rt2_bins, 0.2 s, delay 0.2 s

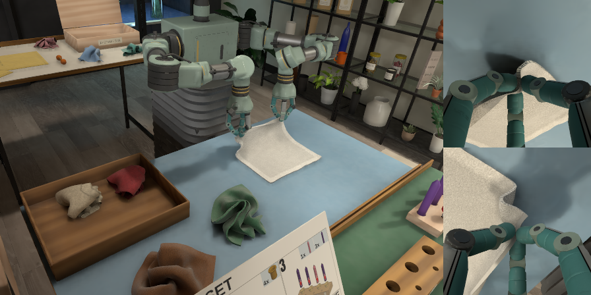R 416 -92 85, 9 0 -100, -100 -3 -9, 1, tips 0 -11 145, 4 5 143, -7 4 143. L 417 131 85, 9 0 -100, 23 97 3, 6, tips 0 12 144, 10 -2 143, -8 -7 144. Base. Camera 1205 -825 712, -65 54 -54, 61 79 6

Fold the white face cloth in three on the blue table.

0 133 128 129 129 135 128 255 128 128 128 128 128 128 128 128 128 133 128 128 129 135 128 255 128 128 128 128 128 128 128 128 128 128 128 128
